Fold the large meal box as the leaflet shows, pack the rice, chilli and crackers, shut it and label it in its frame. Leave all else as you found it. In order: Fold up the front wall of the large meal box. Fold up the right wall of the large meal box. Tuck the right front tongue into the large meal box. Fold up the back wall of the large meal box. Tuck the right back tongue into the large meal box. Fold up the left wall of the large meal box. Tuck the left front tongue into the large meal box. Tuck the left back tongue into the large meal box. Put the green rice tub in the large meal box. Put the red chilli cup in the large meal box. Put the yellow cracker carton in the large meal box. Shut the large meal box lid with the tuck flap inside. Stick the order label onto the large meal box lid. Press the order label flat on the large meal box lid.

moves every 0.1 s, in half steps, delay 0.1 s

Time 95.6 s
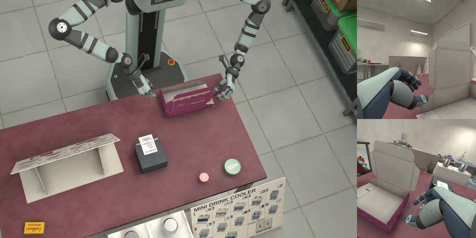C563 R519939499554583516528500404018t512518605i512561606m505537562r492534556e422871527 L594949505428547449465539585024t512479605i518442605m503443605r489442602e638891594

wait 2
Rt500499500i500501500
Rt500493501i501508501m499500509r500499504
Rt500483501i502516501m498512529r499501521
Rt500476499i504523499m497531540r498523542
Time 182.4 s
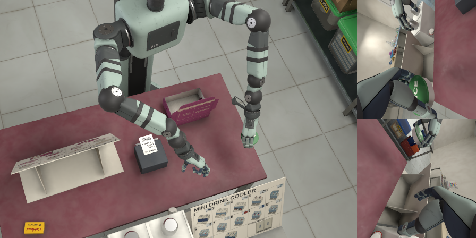C563 R560918397492592462599504490070t513499604i520579606m505583605r492533556e479841435 L620920440530595492526500596072t512507604i517421606m503425606r489425602e610821514

R479554488486470508500i500497500m500495500 L466540579
R481554487486470508500t500504500i500497500m500499500r500500499e502536495 L460544576e520514511
R482554489489472509500t500508501i500494501m500496500r500501498 L458544566e517522503
R482554489489472509500t500501500i500499500m500498500r500500499 L473528541
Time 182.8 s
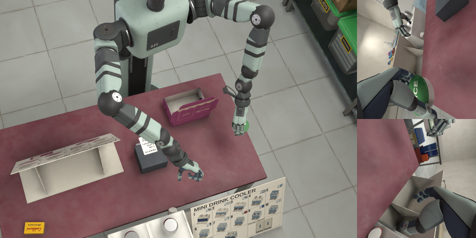C563 R556930393496588452599511512059t513504604i520575605m505577605r492533556e478847434 L612930457530595492526500596072t512507604i517421606m503425606r489425602e614821519

R482550490488472508500t500499500
R488530492491482504500r500500501 L499498503
hold
R499498503500500500500
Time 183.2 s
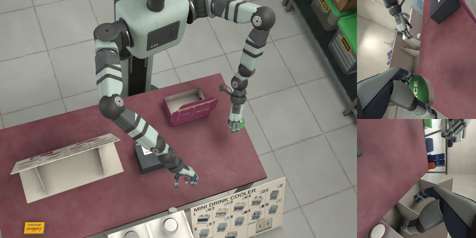C563 R553939391500584446595517527058t513505604i520575605m505575605r492534555e479852434 L610932460530595492527500596072t512507604i517421606m503425606r489425602e615823519

hold
R497498503
R494498501 L496498500 B500500501
R490498498500502500500 L494498496 B500500503
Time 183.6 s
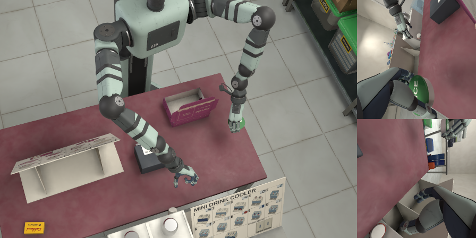C563 R553939391500584446595517526058t513504604i520575605m505575605r492534555e479852434 L610932461530595492527500596072t512507604i517421606m503425606r489425602e615823519

R486498498 L490498493500502500500 B500500506
R481498498500504500500 L489498490500504500500 B500500508
R477498497500504500500 L486498489500504500500 B500501510
R472498495500504500500 L483498486500504500500 B500501512
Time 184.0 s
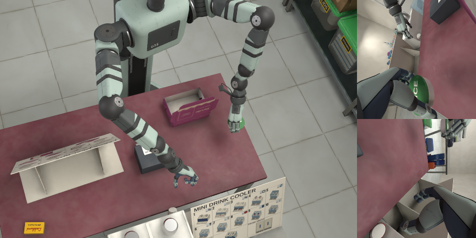C563 R553939391499584446595517526058t513504604i520575605m505575605r492534555e479851433 L610932460530595492527500596072t512507604i517421606m503425606r489425602e614823519

R468498493500506500500 L481498482500506500500 B500501513
R463498491500508500500 L480498481499506498500 B500501515
R458498491500508500500 L477498478499506498500 B500501517
R456498491500506500500 L473498475500508500500 B501500519
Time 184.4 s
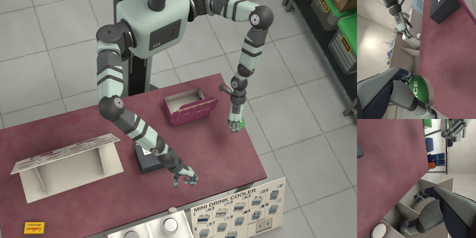C563 R553939391499585447595517526058t513504604i520575605m505575605r492534555e479851432 L610932460530595492526500597072t512507604i517421606m503425606r489425602e613823521

R454498490500508500500 L470498474500508500500 B501501520
R452498487498508501500e464504499 L471498471500508500500 B500501521
R450498488498508501500 L471498471498510501500 B500501522
R447496489500510500500 L470498472500510500500 B500501523
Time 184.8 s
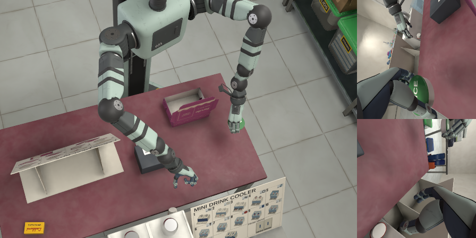C563 R553939390499584446595518526058t513504604i520575605m505575605r492534555e479850430 L610932460530595492526500596072t512507604i517421606m503425606r489425602e612824522

R444496488500510500500 L467498471500510500500 B500501524
R446498487500510500500 L468498469500510500500 B500501524
R446500487500510500500 L468498469500510500500 B500501524
R448498487500510500500 L469498470498508501500 B500501523
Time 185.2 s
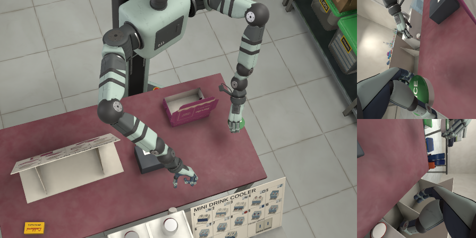C563 R553939391499584446595517526058t513504604i520575605m505575605r492534555e478849428 L610932460530595492527500596072t512507604i517421606m503425606r489425602e610825525

R448498487500508500500 L468498473498508501500 B501501523
R447498489500508500500 L469498470500510500500 B501501523
R449496490500510500500 L471498471500510500500 B500501522
R452498491500510500500 L472498473499508498500 B500501521
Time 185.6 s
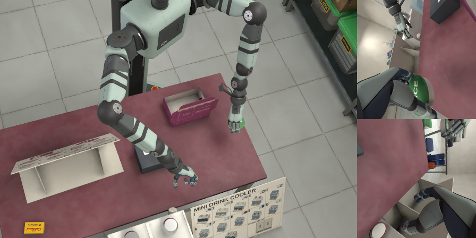C563 R553939391499585447595517526058t513504604i520575605m505575605r492534555e478848426 L610932460530595492527500596072t512507604i517421606m503425606r489425602e608827528

R454496490498508501500e466508502 L471498476499508498500e490512483 B500501520
R456498491498506501500 L474498477500508500500 B500501519
R461500492500506500500 L477498480500506500500 B500501518
R465498492500506500500 L480498481498506501500 B500501516
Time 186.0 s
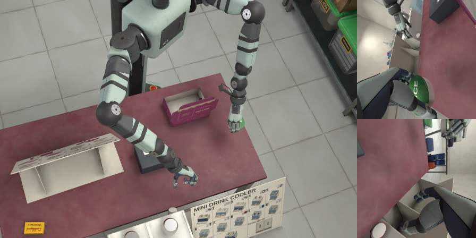C563 R553939391500584446595517526058t513504604i520575605m505575605r492534555e477849425 L610932460530595492526500596072t512507604i517421606m503425606r489425602e608828530

R471498494500506500500 L482498484498506501500 B500501514
R473498495500506500500 L485498487500504500500 B500500512
R476496496 L486498489500504500500 B500500510
R481498498500502500500 L488498492 B500500508
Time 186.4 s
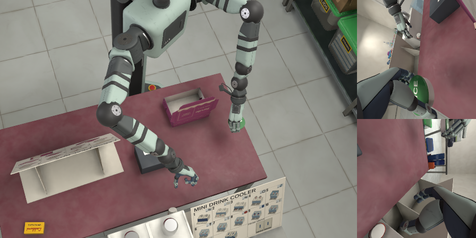C563 R553939391500584446595517526058t513504604i520575605m505575605r492534555e478850425 L611932461530595492526500597072t512507604i517421606m503425606r489425602e606829531

R487498500500502500500 L491498495500502500500 B500501505
L497498499 B500500503
R497496503
L499498503
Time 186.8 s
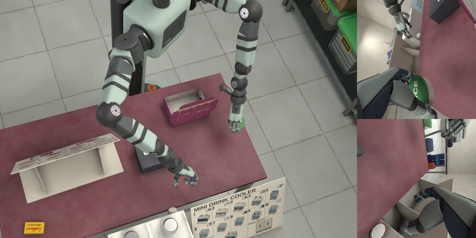C563 R553939391500585447595517527058t513504604i520575605m505575605r492534555e477850425 L610932461530595492526500597072t512507604i517421606m503425606r489425602e606830532

hold
R499498503
hold
hold
R488520483500502500500
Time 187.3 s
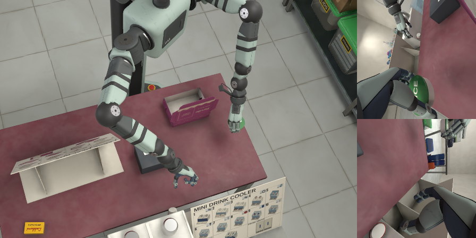C563 R553939391500585447595517527058t513504604i520575605m505575605r492534555e477850425 L610932460530595492526500597072t512507604i517421606m503425606r489425602e606830532

R476542463500504500500 L499498503
R469552452498504501500
R471552452498504501500
R473550455500504500500
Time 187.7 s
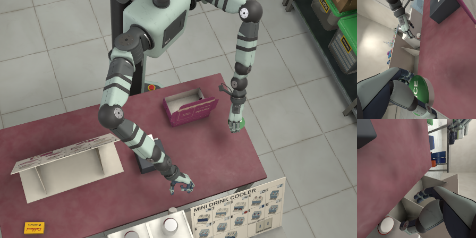C563 R549946384498584446595517525058t513504604i520575605m505575605r492534555e479853424 L610932460530595492526500597072t512507604i517421606m503425606r489425602e606830532

R475546459499504498500
R483528477
R493508494
hold
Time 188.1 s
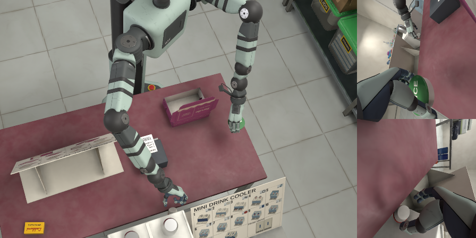C563 R544956375497584446596517522058t513504604i520575605m505575605r492534555e484859424 L610933460530595492526500597072t512507604i517421606m503425606r489425602e606830532

hold
hold
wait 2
R502496504
hold
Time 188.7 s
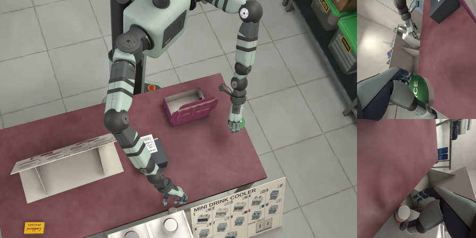C563 R544956375497584446596517522058t513504604i520575605m505575605r492534555e484859424 L610932460530595492526500597072t512507604i517421606m503425606r489425602e606830532

hold
hold
R497508495501496502500t500501500i500499500m500498500
R499520487501492502500t500502500i500498500
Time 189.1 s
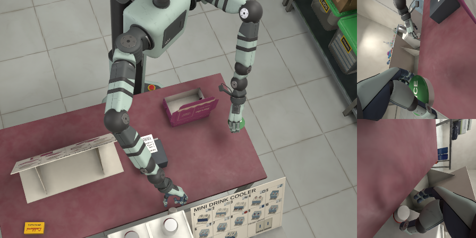C563 R544956375497584446596517522058t513504604i520575605m505575605r492534555e484859424 L610932460530595492526500597072t512507604i517421606m503425606r489425602e606830532

R499522487t500501500i500499500m500499500
R499518489500496500500t500506500i500497500m500498500r500500499
R498514492t500501500i500498500r500499500
R498512496t500503500r500499500
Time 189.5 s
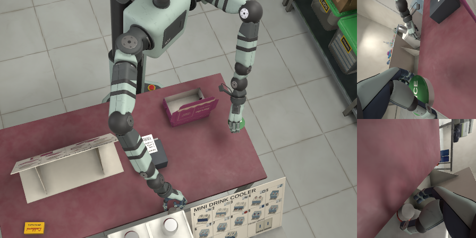C563 R544961372499585447595518526055t513506604i520573605m505574605r492534555e488863424 L610932460530595492526500597072t512507604i517421606m503425606r489425602e606830532

R497512495t500499500m500498500r500500501
R500510496
R499504498
R498500501
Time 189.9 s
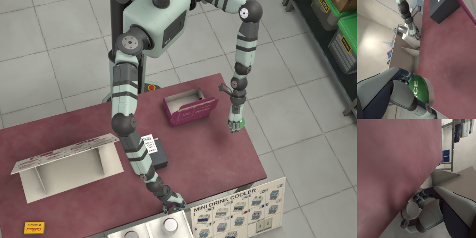C563 R544964370499585447595518527051t513508604i520572605m505571605r492534556e490866424 L610932460530595492526500597072t512507604i517421606m503425606r489425602e606830532

hold
hold
Rt500502500i500498500m500498500
R501498502i500499500m500499500r500500499
R500500500t500507500i500496500m500497499r500500498
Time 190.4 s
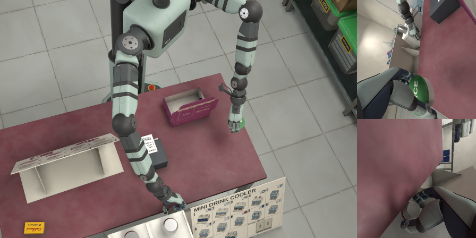C563 R544964370499585447595518527051t513507604i520571605m505571605r492534556e491867424 L610932460530595492526500597072t512507604i517421606m503425606r489425602e606830532

R500500500t500502500i500497500m500498500r500500499
R501498502t500503500m500498500
Rt500499500r500500501
Rt500501500i500498500m500499500
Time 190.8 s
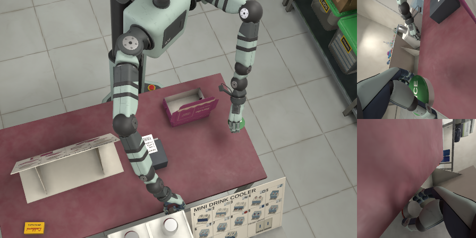C563 R544965369499585447595518526044t513511605i520568605m505568605r492534555e491868425 L610932460530595492526500597072t512507604i517421606m503425606r489425602e606830532

Rt500504500i500495500m500496500
Rm500495500
Rt500504500i500495500
Rt500501500i500499500m500499500
Rt500506499i500498500m500498499r500500499
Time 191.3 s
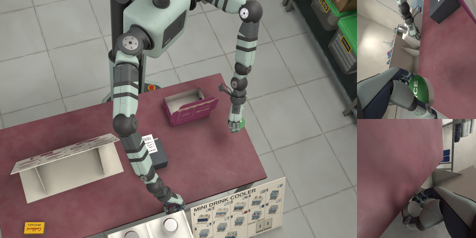C563 R544965369499585447595518527036t513515605i520563605m505564605r492534555e491868425 L610932460530595492526500597072t512507604i517421606m503425606r489425602e606830532

Rt500507499i500498500m500497499r500500497
Rt500507499i500497500
Ri500497499m500496499
Rt500506499i500497499r500500498
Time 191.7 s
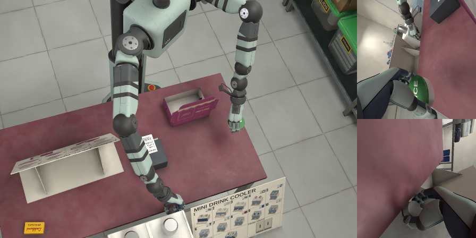C563 R544965369499585447595518527033t513517604i520562605m505563605r492534553e491868425 L610932460530595492526500597072t512507604i517421606m503425606r489425602e606830532

Rm500495499r500500498
Rr500500498
Rr500500498
hold
hold
Rr500501499
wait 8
R500492504
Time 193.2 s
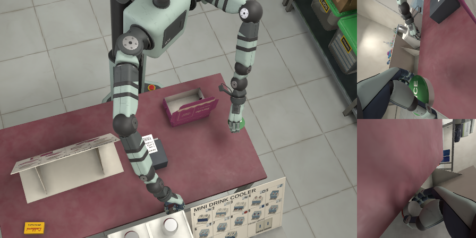C563 R544965369499585447595518527033t513517604i520561605m505563605r492535549e491868424 L610932460530595492526500597072t512507604i517421606m503425606r489425602e606830532

R498486505
R498482505
R497480508
R499480507
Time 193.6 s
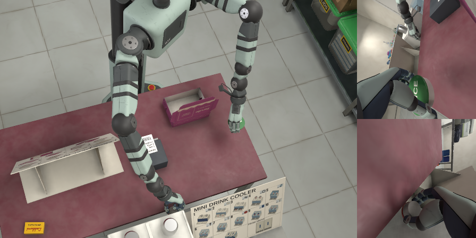C563 R544962370499585447595518527033t513517604i520561605m505563605r492535549e490865424 L610932460530595492526500597072t512507604i517421606m503425606r489425602e606830532

R499482507
R498480510
R497480512
R498480521e482492499
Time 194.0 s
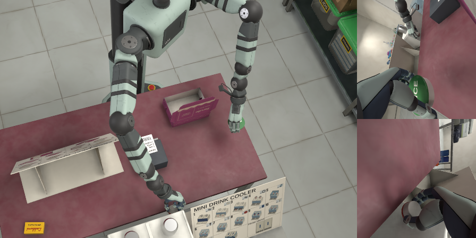C563 R544959371499585447595518527033t513517604i520561605m505563605r492535549e488862424 L610932460530595492526500597072t512507604i517421606m503425606r489425602e606830532

R498480529e480486500
R497482537e482486499
R500484539e479484503
R507486543
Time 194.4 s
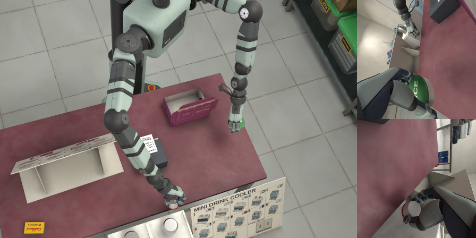C563 R544956376499585447595518527032t513517604i520561605m505563605r492535549e483859424 L610932460530595492526500597072t512507604i517421606m503425606r489425602e606830532

R513488547
R517492552
R522494554
R525494555
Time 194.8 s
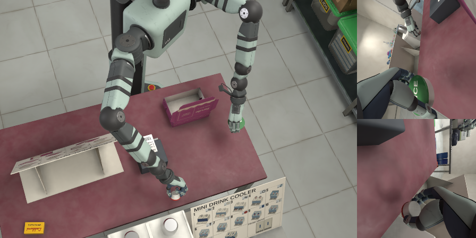C563 R547954387499585447595518527032t513517604i520561605m505562605r492535549e480856424 L610932460530595492526500597072t512507604i517421606m503425606r489425602e606830532

R526492556
R524494557
R524494557
R525494555e514504496
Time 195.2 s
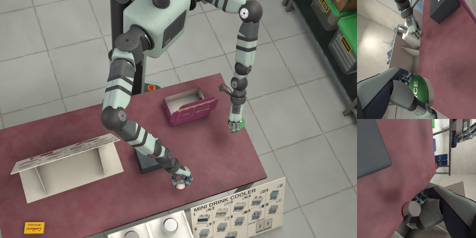C563 R552953397499585447595518527032t513517604i520561605m505562605r492535549e482855424 L610932460530595492526500597072t512507604i517421606m503425606r489425602e606830532

R525494555502500499500
R518496544t501507499i499497500r500501499
R510496522
hold
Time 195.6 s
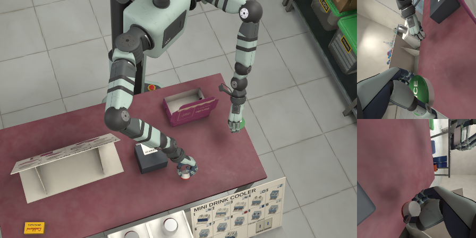C563 R557952408499585447595517527032t513517604i520561605m505562605r492535549e485855424 L610932460530595492526500597072t512507604i517421606m503425606r489425602e606830532

hold
R494472516
R492446530
R492436535
